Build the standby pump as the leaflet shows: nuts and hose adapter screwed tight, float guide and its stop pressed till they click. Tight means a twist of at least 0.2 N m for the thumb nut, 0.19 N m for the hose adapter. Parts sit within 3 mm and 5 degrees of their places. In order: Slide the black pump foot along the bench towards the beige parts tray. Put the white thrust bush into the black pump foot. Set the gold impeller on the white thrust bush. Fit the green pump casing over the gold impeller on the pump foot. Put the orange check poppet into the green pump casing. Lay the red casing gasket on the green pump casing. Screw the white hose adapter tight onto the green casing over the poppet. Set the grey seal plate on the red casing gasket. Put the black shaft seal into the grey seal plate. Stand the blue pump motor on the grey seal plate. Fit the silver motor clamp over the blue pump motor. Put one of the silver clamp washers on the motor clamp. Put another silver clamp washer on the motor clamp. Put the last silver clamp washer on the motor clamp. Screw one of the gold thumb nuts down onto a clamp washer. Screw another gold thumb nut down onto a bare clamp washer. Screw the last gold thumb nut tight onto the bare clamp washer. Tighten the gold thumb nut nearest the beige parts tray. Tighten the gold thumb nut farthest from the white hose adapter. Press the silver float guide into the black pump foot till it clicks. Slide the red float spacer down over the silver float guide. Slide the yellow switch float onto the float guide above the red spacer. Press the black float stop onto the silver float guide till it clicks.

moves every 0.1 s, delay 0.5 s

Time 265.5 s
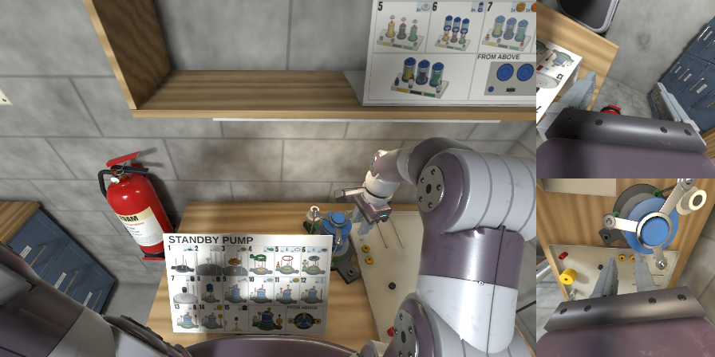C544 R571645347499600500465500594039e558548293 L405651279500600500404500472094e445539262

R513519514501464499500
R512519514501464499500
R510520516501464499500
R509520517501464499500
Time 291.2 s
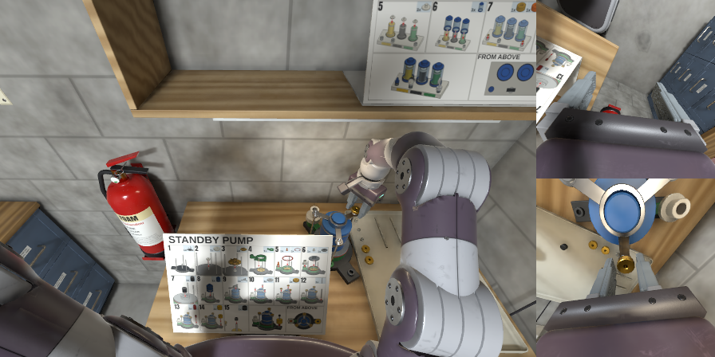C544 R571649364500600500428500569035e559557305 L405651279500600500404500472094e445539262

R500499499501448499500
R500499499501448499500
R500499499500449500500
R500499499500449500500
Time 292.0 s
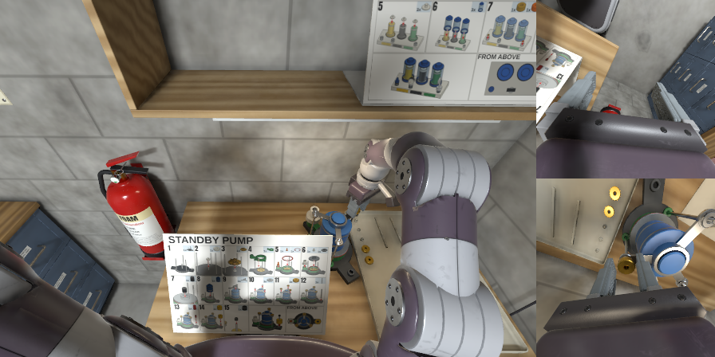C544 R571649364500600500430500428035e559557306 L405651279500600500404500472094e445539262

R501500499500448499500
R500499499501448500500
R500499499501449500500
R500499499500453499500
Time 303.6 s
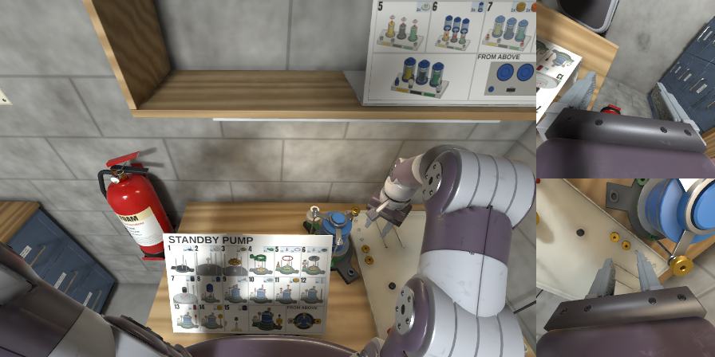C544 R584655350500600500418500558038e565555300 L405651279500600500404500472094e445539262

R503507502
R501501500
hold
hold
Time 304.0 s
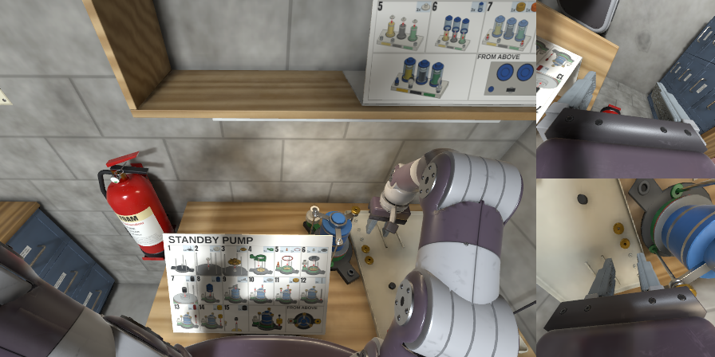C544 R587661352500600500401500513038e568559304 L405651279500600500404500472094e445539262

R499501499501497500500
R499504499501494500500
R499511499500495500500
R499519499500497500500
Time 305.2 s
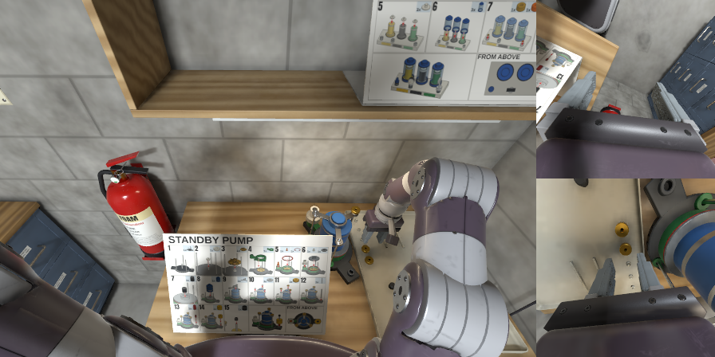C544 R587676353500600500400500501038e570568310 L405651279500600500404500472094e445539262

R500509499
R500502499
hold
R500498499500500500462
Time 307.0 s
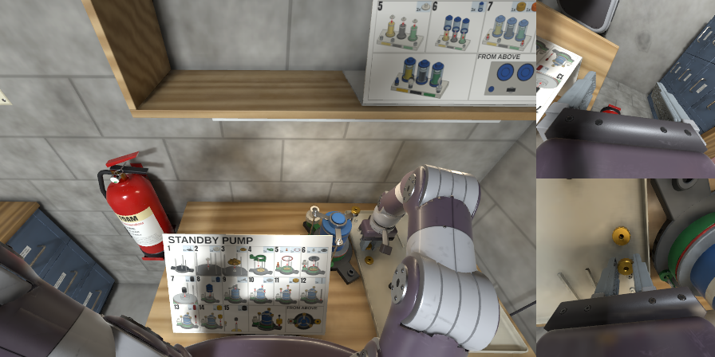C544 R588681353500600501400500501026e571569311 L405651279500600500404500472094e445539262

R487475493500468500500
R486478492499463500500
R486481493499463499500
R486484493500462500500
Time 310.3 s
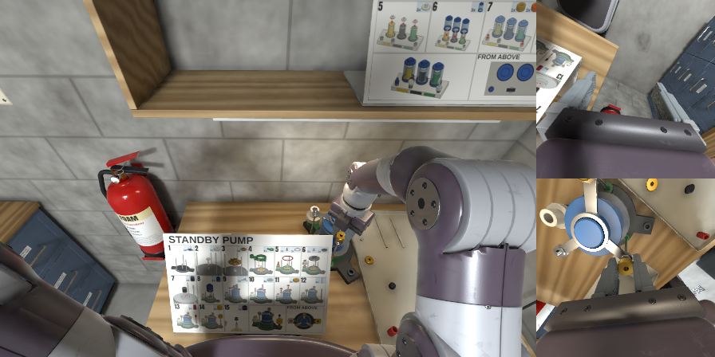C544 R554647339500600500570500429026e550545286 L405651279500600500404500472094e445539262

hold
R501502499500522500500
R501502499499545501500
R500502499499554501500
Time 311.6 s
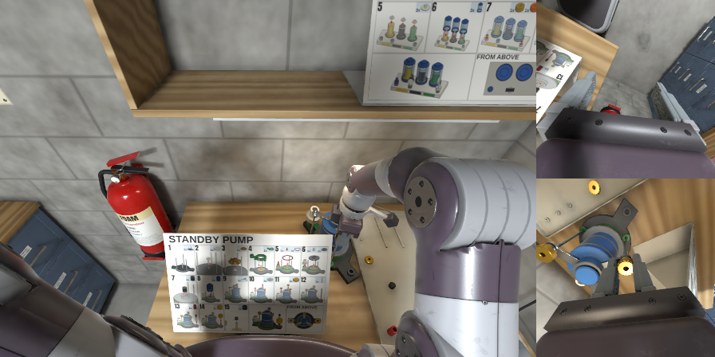C544 R554648339500600500455500411026e551546287 L405651279500600500404500472094e445539263

R502502504500555500500
R503502504500555500500
R503502504501555501500
R504502503501555501500
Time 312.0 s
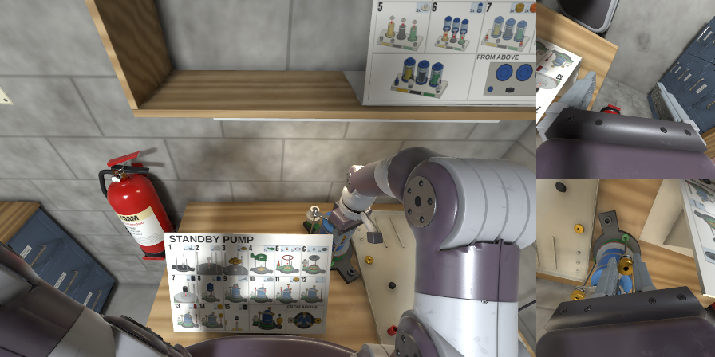C544 R554648339500600500404500472026e551546287 L405651279500600500404500472094e445539263

R504502503501554500500
R504502503500555500500
R505502502500555500500
R505502502500555500500
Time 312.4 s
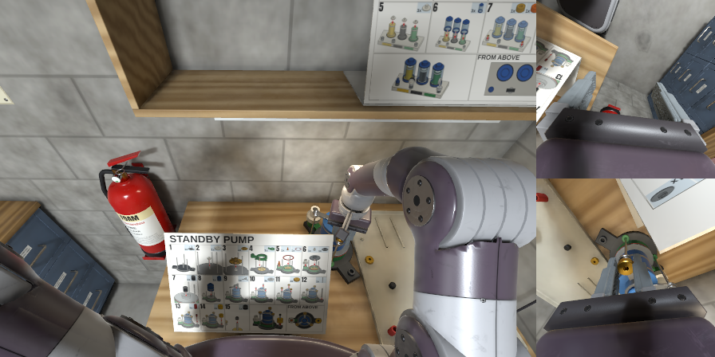C544 R554648339500600499414501551026e551546288 L405651279500600500404500472094e446539263

R504502501500555500500
R502502501501554500500
R501501501501554500500
R502501502501555500500
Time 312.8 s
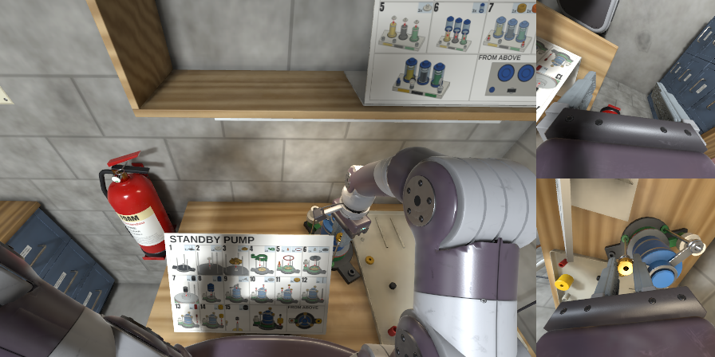C544 R553649339500600500479500598026e551546287 L405651279500600500404500472094e446539262

R502501502500555500500
R502501502500551500500
R502501502501532500500
R502501502501512500500
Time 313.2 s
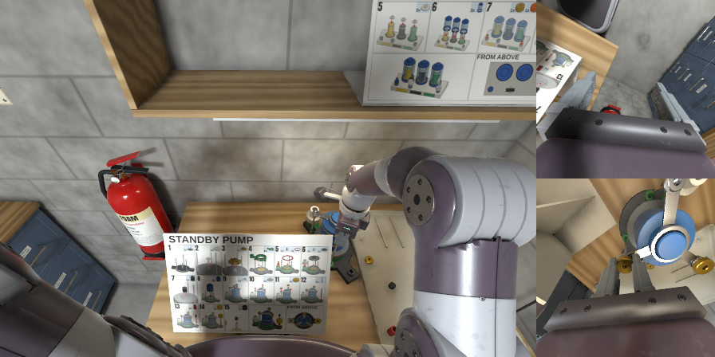C544 R553649339500600500556501583024e551546287 L405651279500600500404500472094e445539263

hold
hold
R501500500500500500500
hold
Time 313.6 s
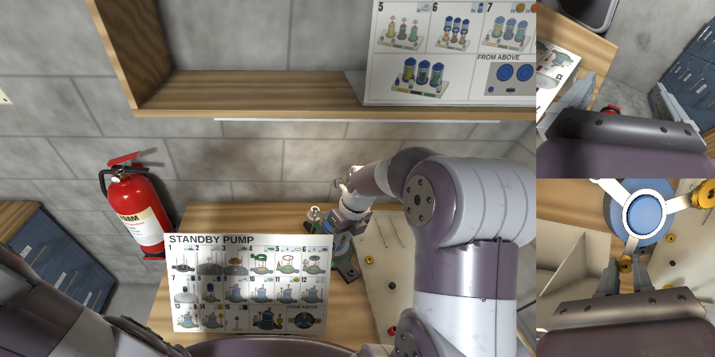C544 R554649339500600500598500521024e551546287 L405651279500600500404500472094e445539263

hold
hold
hold
hold
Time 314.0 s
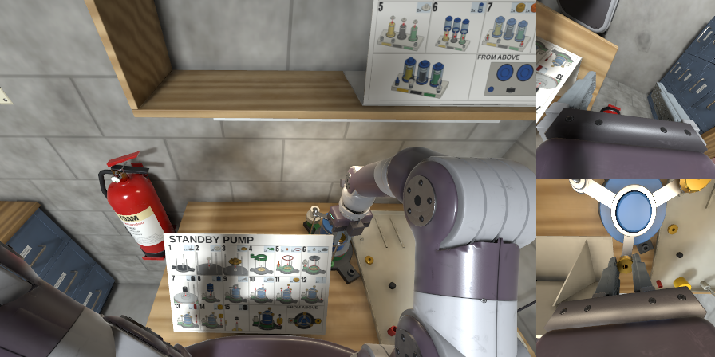C544 R553649338500600500599500517024e551546287 L405651279500600500404500472094e445539262

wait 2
R501500500500496500511
R502500501500477500500
R502501502501457499500
R501501501501447499500
R500500500500445500500
R500499499500445500500
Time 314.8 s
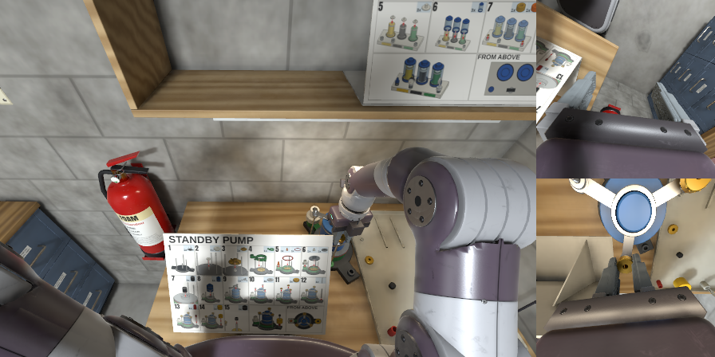C544 R553649338500600500598500518027e551546287 L405651279500600500404500472094e445539262

R501499499500445499500
R501500500500445499500
R500500500500445500500
R500499500500445500500
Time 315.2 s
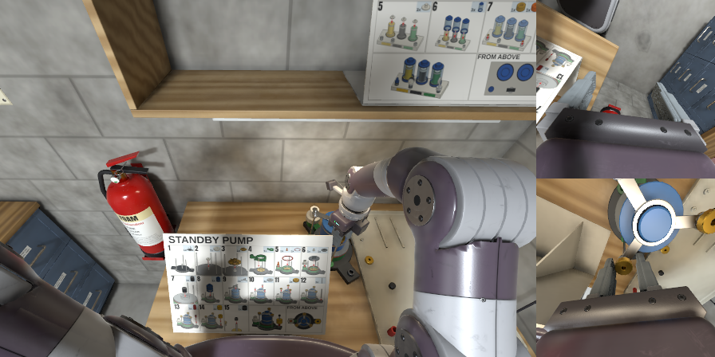C544 R554649339500600500568499573035e551546287 L405651279500600500404500472094e445539262

R501499499501445499500
R501500499501445499500
R500500499500445500500
R500499499499445500500
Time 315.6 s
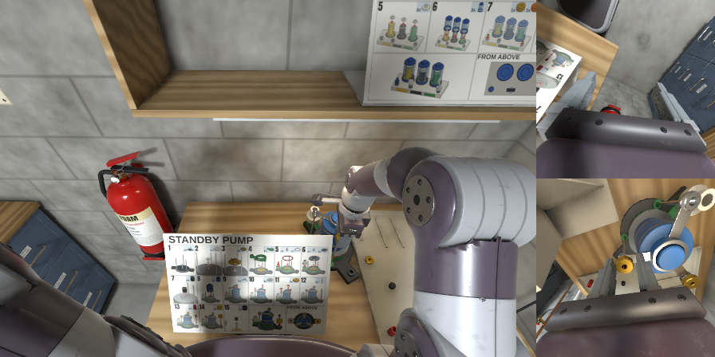C544 R554649339500600500492500600035e551546287 L405651279500600500404500472094e445539262

R501499500500445499500
R501500500501445499500
R500500499500445499500
R500499499500445499500
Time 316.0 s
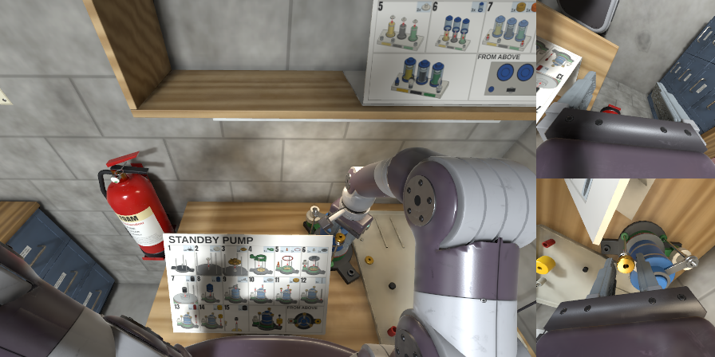C544 R554649339500600501421500561035e551546287 L405651279500600500404500472094e445539262

R500499500500445499500
R500500500500446500500
R500500500500445500500
R501499499501445499500
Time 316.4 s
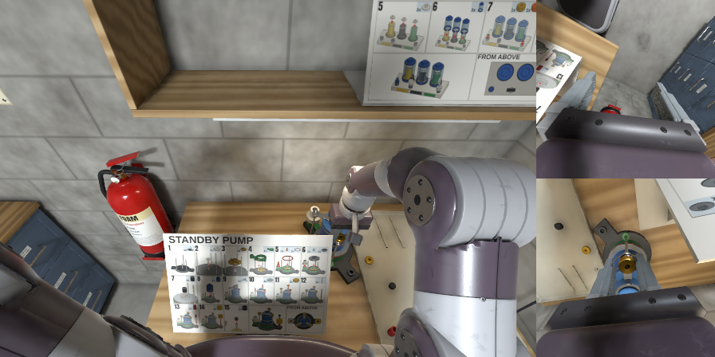C544 R554649339500600500402500482035e551546287 L405651279500600500404500472094e445539262

R501499499501445499500
R500500499500445499500
R500500500500445500500
R501499500501445500500
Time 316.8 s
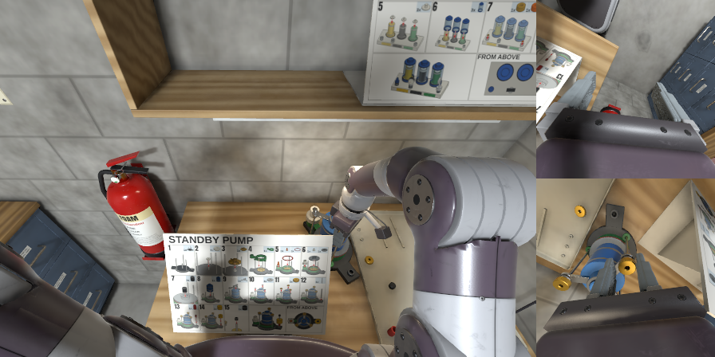C544 R554649339500600500447500415035e551546287 L405651279500600500404500472094e445539262

R501499500501445499500
R500500499500445499500
R500500499500449500500
R500499500500468500500
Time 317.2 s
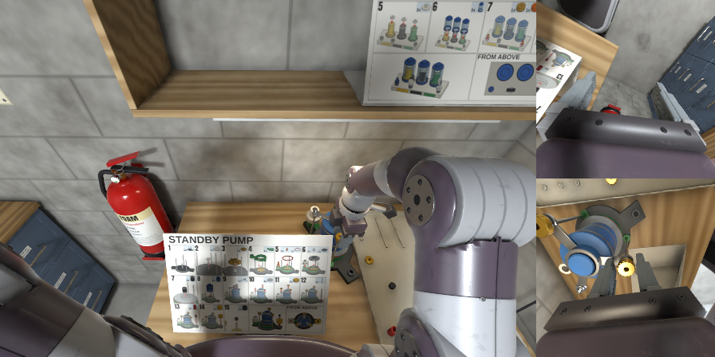C544 R554649339500600500527500404035e551546287 L405651279500600500404500472094e445539262

R501499500
hold
hold
R500500499500523500465
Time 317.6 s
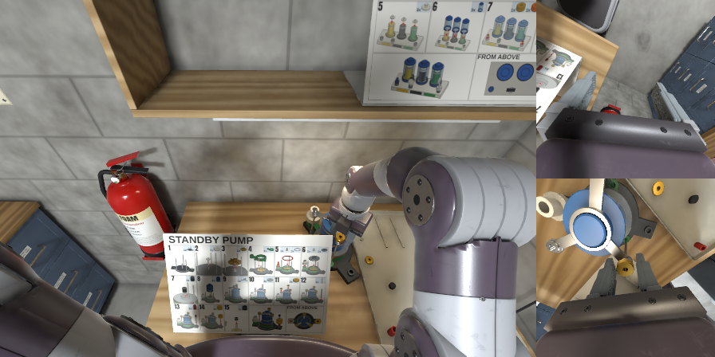C544 R554649339500600500589500455035e551546287 L405651279500600500404500472094e445539262

R500500499500546501500
R500499499500555501500
R501499499500556500500
R501499500500555500500
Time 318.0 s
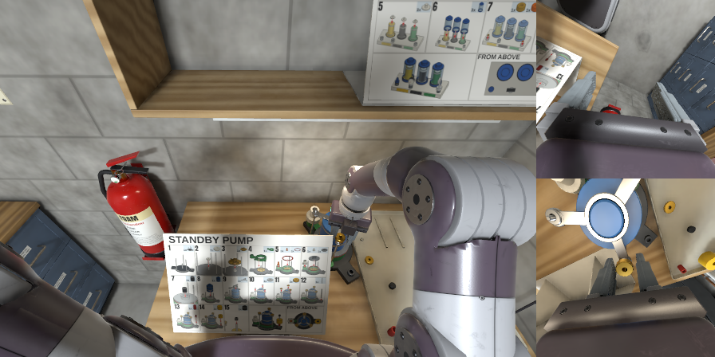C544 R554649339500600500596500472035e551546287 L405651279500600500404500472094e445539262

R501499500500555501500
R501499500500555501500
R501499501500555501500
R501499501500555501500
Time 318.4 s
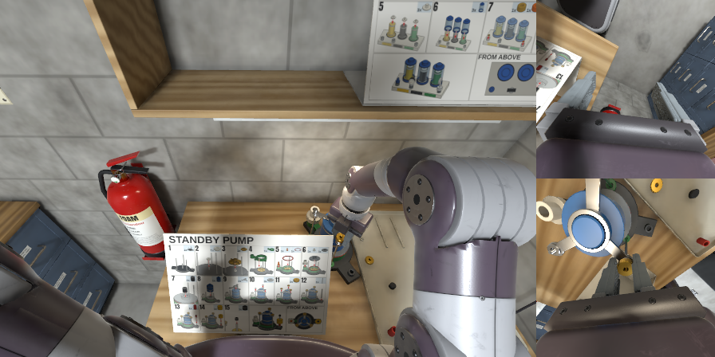C544 R554649339500600500559500420024e551546287 L405651279500600500404500472094e445539262

R501499501500555501500
R501499502500556501500
R501499502500555501500
R501499502500555501500
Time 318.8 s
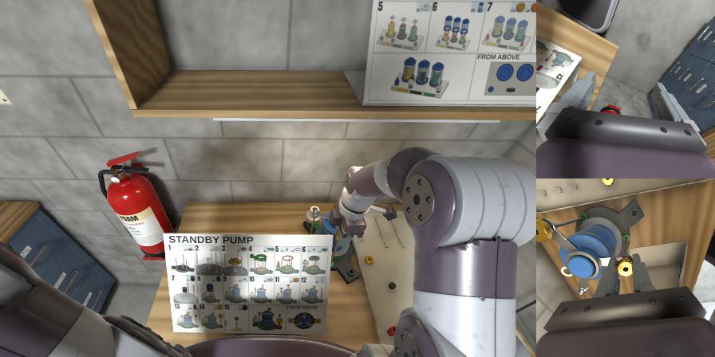C544 R554649339501600500481500402024e551546287 L405651279500600500404500472094e445539262

R502499503500555501500
R502499503501555501500
R502499503501555501500
R503499503501556501500
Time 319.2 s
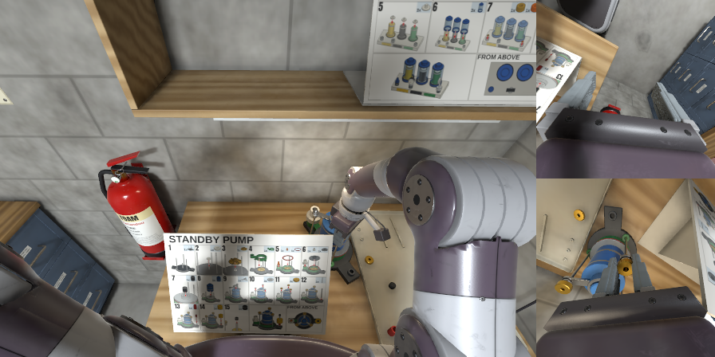C544 R554649338501600500414501449024e551546288 L405651279500600500404500472094e445539263

R503499503501555501500
R504499503501555501500
R504499502501555501500
R504499502501555500500
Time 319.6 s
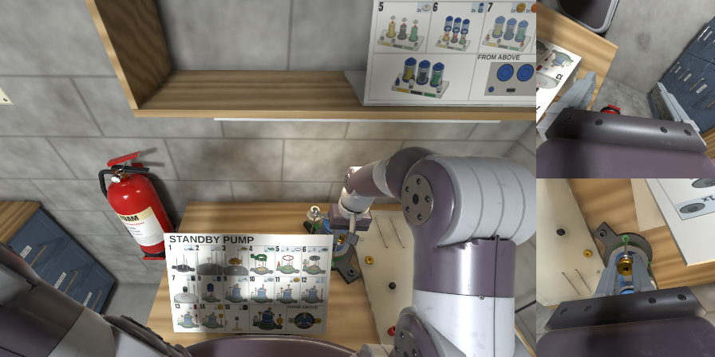C544 R554649338501600499404501529024e551546288 L405651279500600500404500472094e446539263

R504499502501555500500
R504499501501555500500
R504499501500555500500
R504499500500555500500
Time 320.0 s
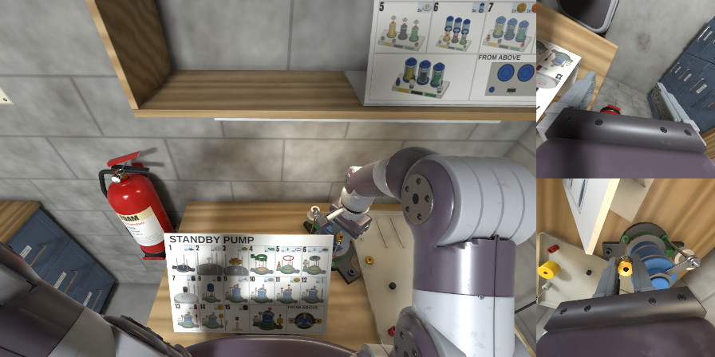C544 R554649338500600499457501590024e551546288 L405651279500600500404500472094e446539262

R504499500500555500500
R504499500500555500500
R504499499500551500500
R503499499500532500500
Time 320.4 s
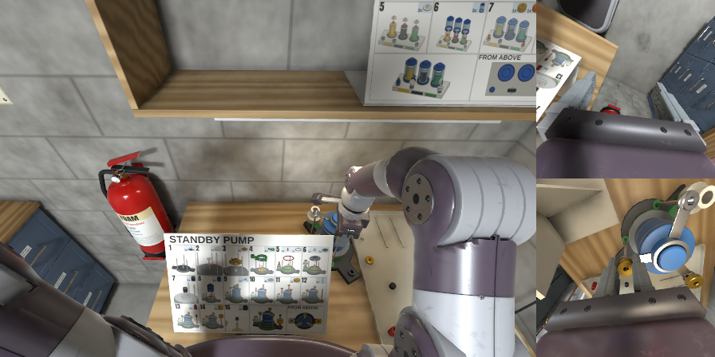C544 R553649339500600500538500593024e551546287 L405651279500600500404500472094e446539262

R503499499
R503499499500502500500
hold
hold
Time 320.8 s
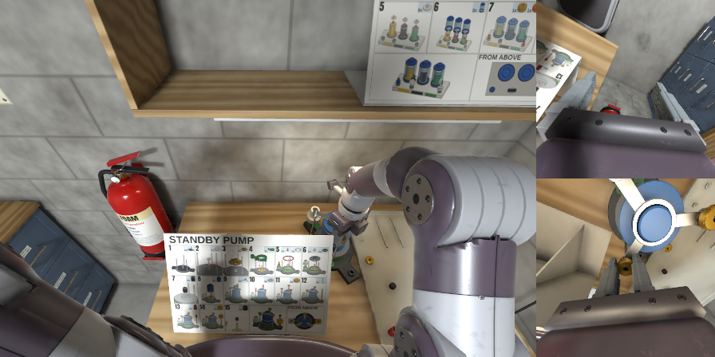C544 R554649339500600500594500535024e551546287 L405651279500600500404500472094e446539262

R502500499500500500500
hold
hold
hold
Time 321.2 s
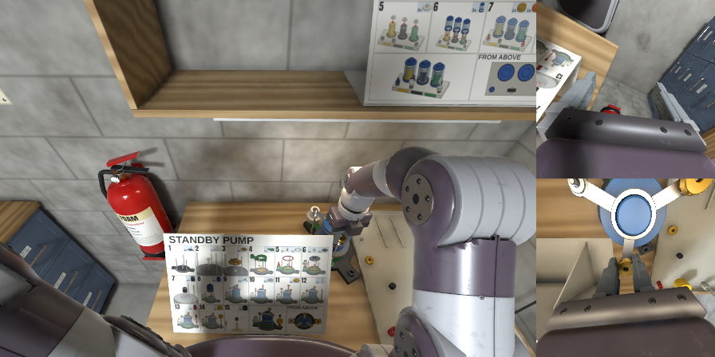C544 R554649339501600500599499516024e551546287 L405651279500600500404500472094e445539262

R501500499500500500500
hold
hold
hold
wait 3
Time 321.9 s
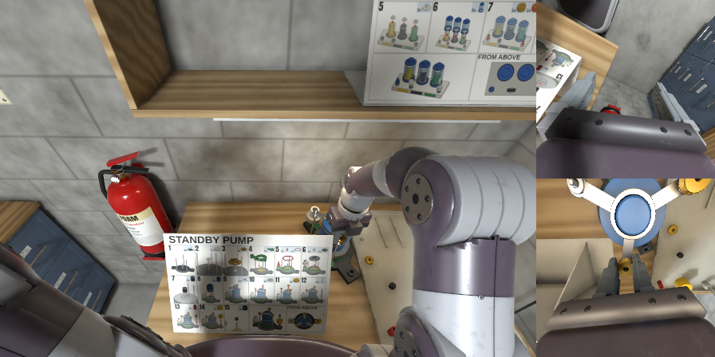C544 R553650339501600500599499515024e550546287 L405651279500600500404500472094e445539262

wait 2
R502499499500477500511
R503499499500455500500
R502499500500448500500
R501499500500448500500
R500500500501448500500
R500500500501449499500
R500499499500449499500
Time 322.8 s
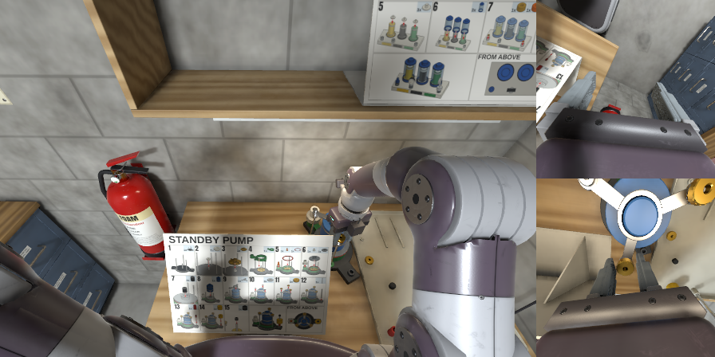C544 R554649339500600500589500546035e551546287 L405651279500600500404500472094e445539262

R500499499500449500500
R501500499500448500500
R501500499500448499500
R500499500500449499500
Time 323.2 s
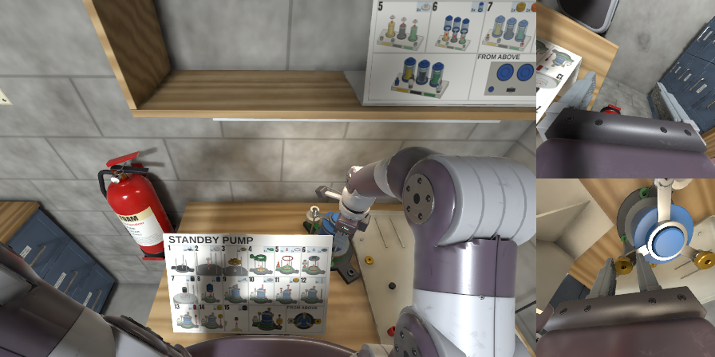C544 R554650339500600500530499595035e551546287 L405651279500600500404500472094e445539262

R500499500500449500500
R500499500500448500500
R501500499501448499500
R501500499501449499500
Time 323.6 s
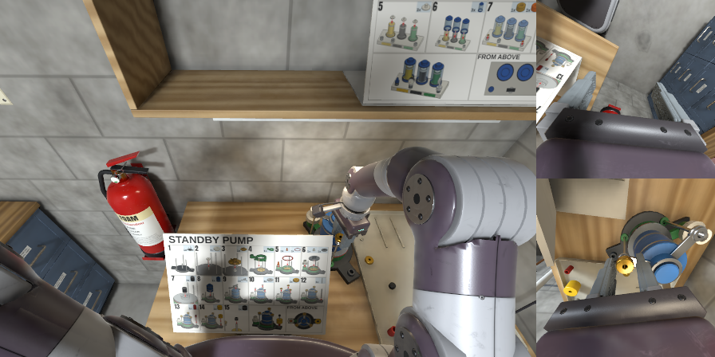C544 R554650339500600500454500589035e551546287 L405651279500600500404500472094e445539262

R500499499500449499500
R500499500500448499500
R500500500500448500500
R501500499500449500500
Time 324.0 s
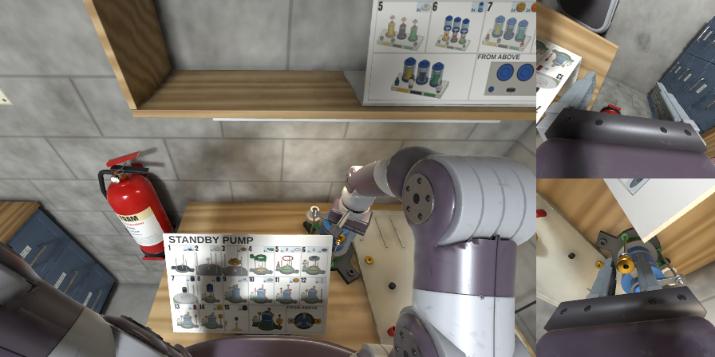C544 R554649339500600501405500531035e551546287 L405651279500600500404500472094e445539262

R501499499500449499500
R500499500500448499500
R500500500500448499500
R501500500501449499500
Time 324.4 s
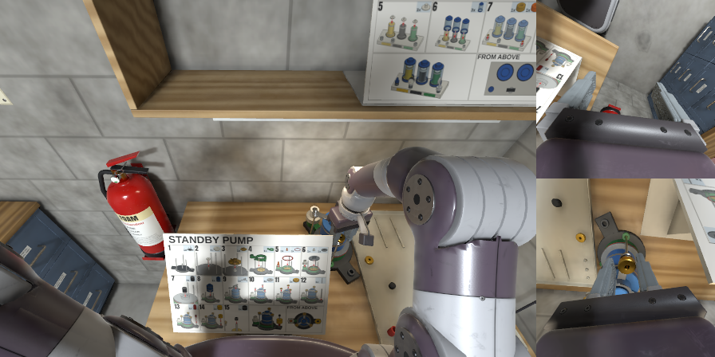C544 R554649339500600500411500455035e551546287 L405651279500600500404500472094e445539262

R501499499501449500500
R500499499500449500500
R500499499500448499500
R500500500501448499500
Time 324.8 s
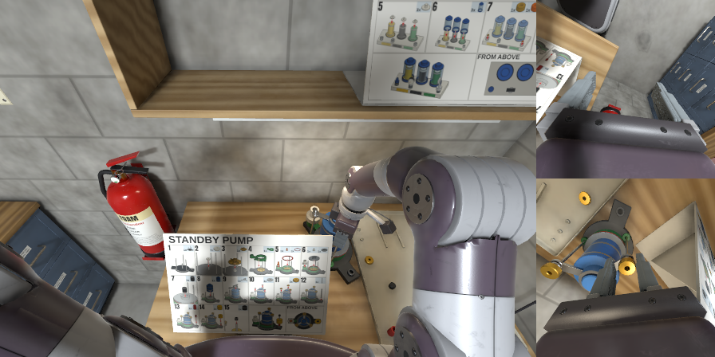C544 R554649339500600500468500405035e551546288 L405651279500600500404500472094e445539262

R500500500501449500500
R501499499500449500500
R501499499500452499500
R500500500501470499500
